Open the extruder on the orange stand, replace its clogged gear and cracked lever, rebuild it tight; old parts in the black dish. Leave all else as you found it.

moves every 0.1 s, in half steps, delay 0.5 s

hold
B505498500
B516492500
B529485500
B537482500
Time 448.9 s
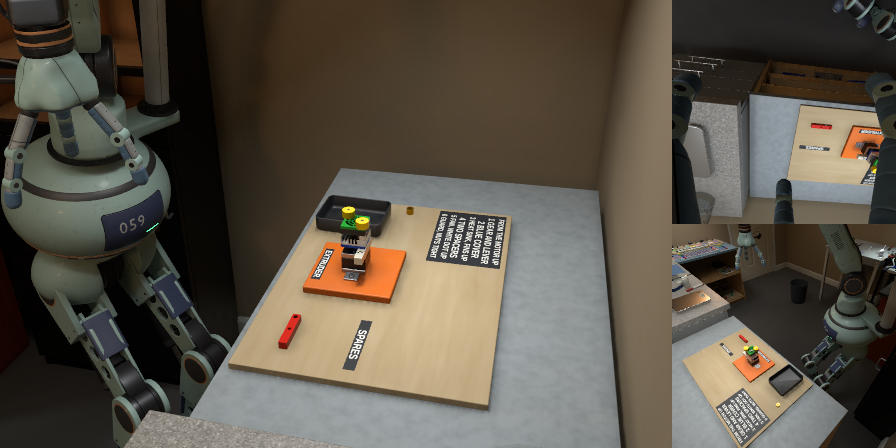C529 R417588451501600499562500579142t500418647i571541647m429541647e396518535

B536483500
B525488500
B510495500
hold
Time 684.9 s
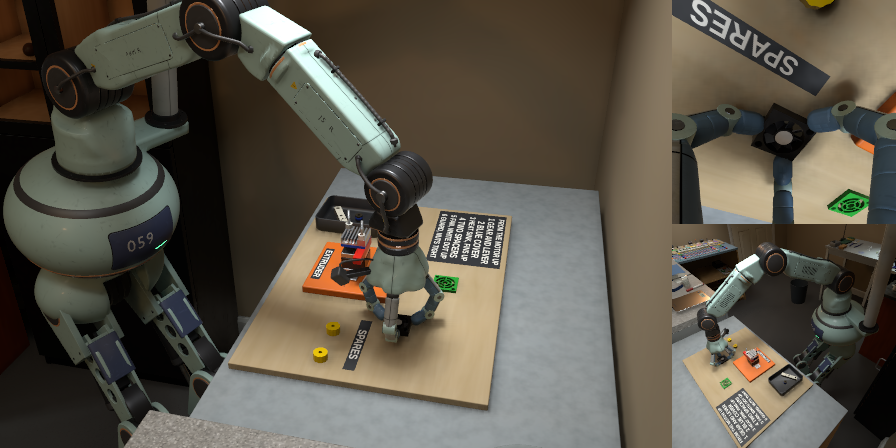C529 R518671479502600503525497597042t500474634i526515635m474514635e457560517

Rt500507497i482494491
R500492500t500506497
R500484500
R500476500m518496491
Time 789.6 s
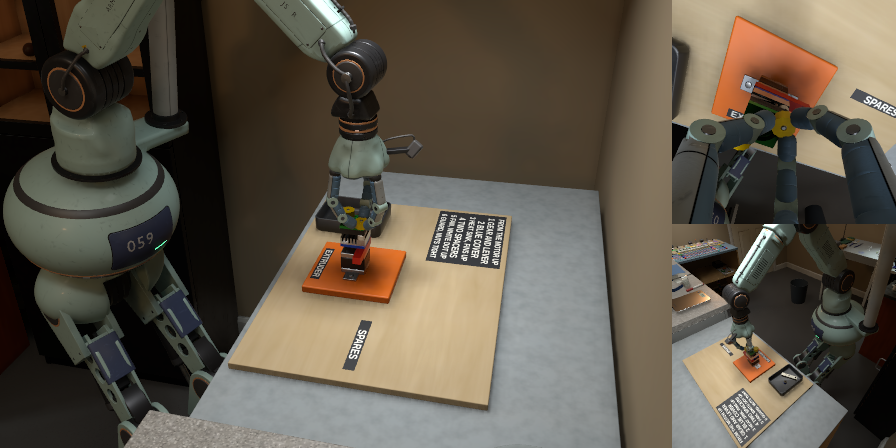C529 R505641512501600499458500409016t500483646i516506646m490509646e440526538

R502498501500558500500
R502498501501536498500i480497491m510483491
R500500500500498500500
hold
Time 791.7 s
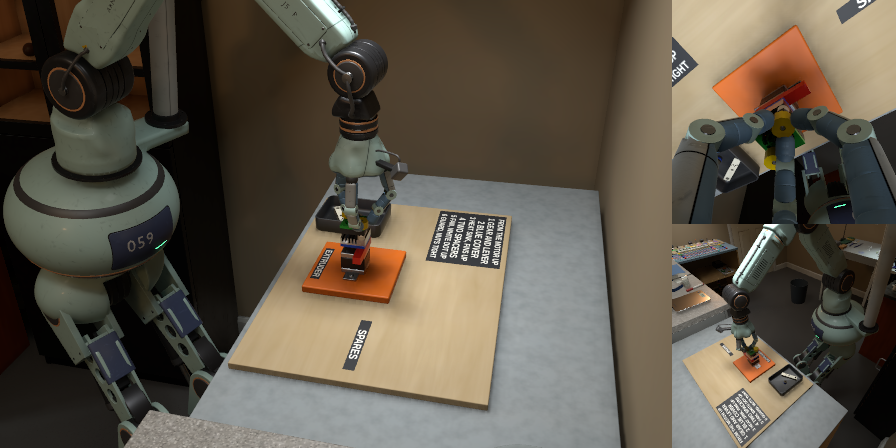C529 R505641513501600500402501481018t500481646i516506646m488509646e440526538

Rm480509501
Rm479507501
Rm479507502
Rm478506502
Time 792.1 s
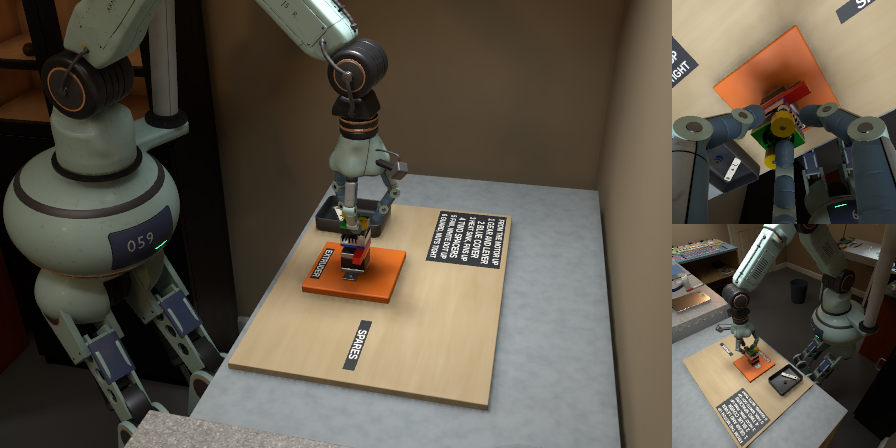C529 R505641512501600500402501481040t500468647i525513646m480513645e440526538

R497494508m477506502
R497482508m476506502
R500462507m480503501
R502444501m500497500
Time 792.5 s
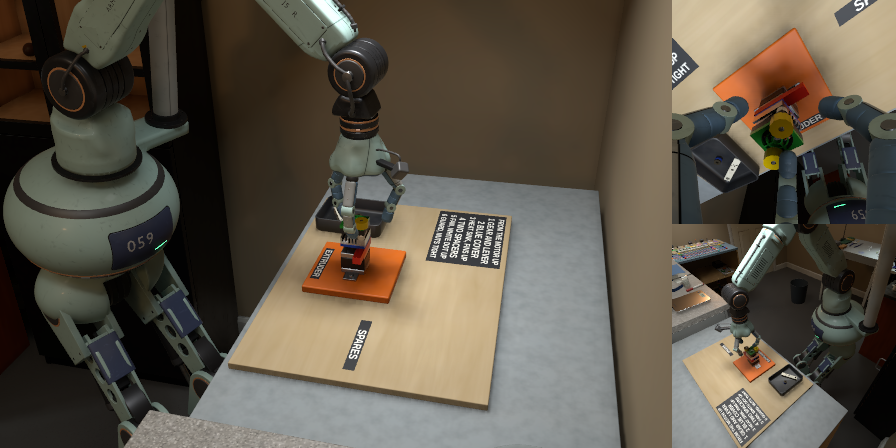C529 R505640512501600500402501481065t500457646i537521646m471521644e440526538

R501432498m512495500
R498430499m513495500
R500440500m509497500
R500456500
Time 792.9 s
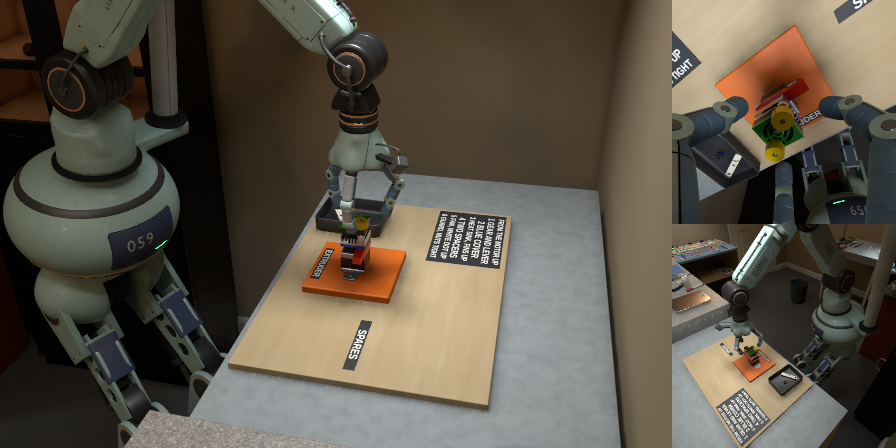C529 R505637513501600500402500481078t500457646i537521646m451527647e439525539

R500476500
R501490498
Rm501500500
R500502500
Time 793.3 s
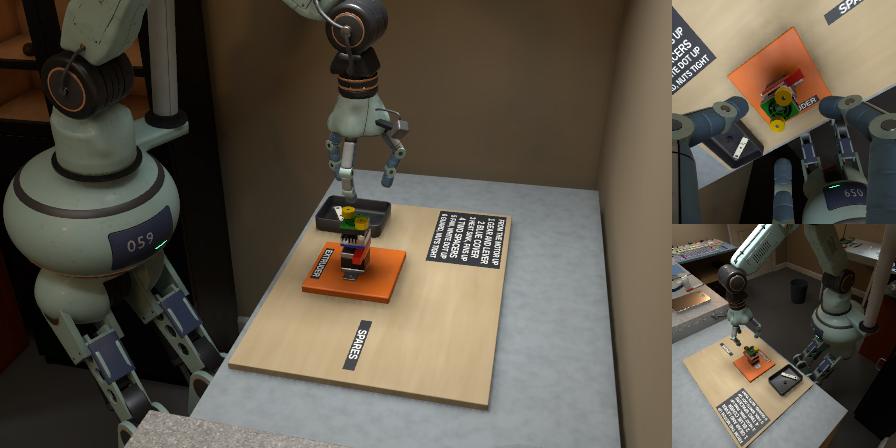C529 R505623513501600499402501481072t500457646i537521646m459522647e434520541

hold
hold
hold
hold
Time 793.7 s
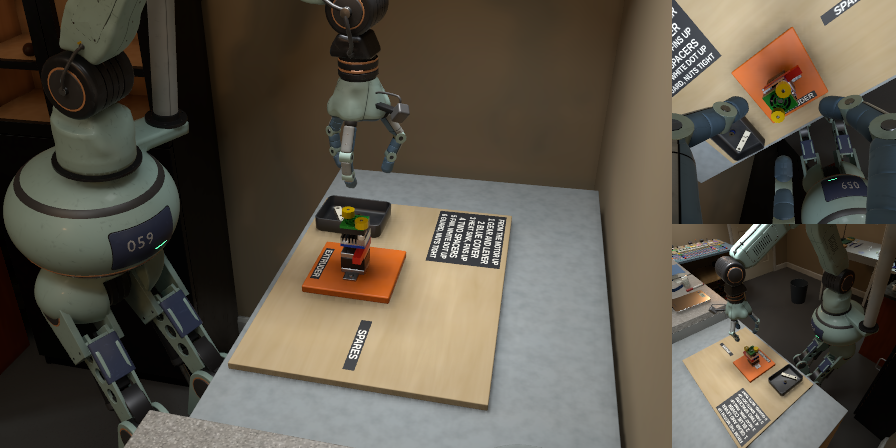C529 R505618513501600500402501481070t500457646i537521646m462522647e431518542

hold
hold
hold
hold
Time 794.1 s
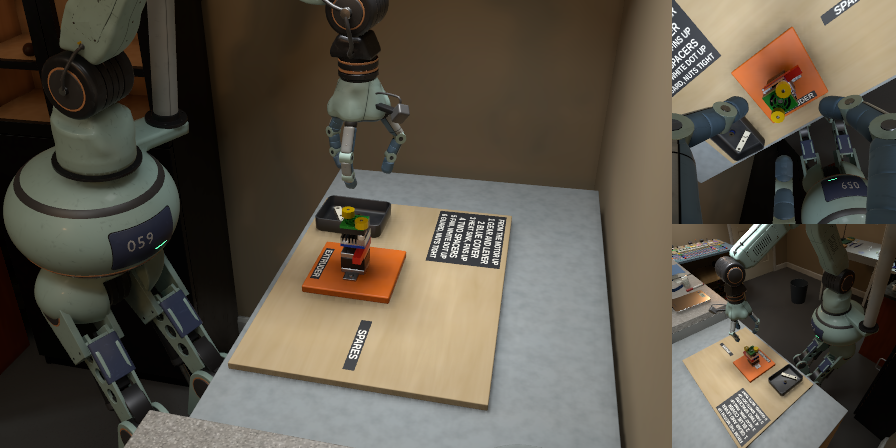C529 R505618513501600500402501481070t500457646i537521646m462522647e432518542

hold
hold
hold
hold
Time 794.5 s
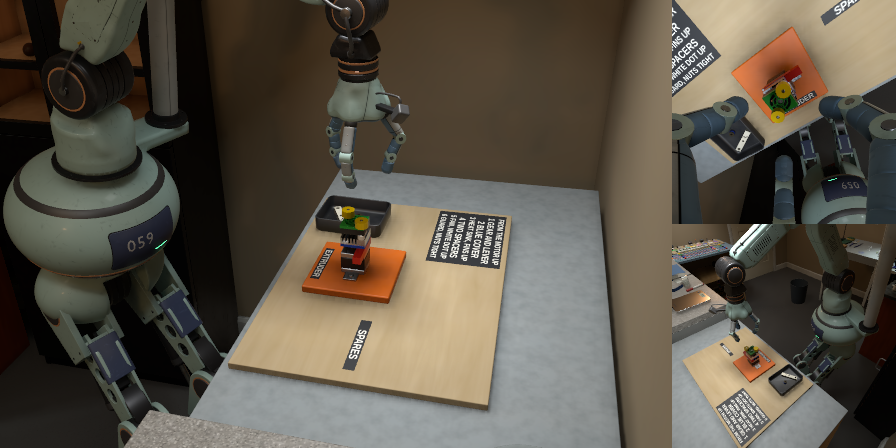C529 R505618513501600500402501481070t500457646i537521646m462522647e432518542

done
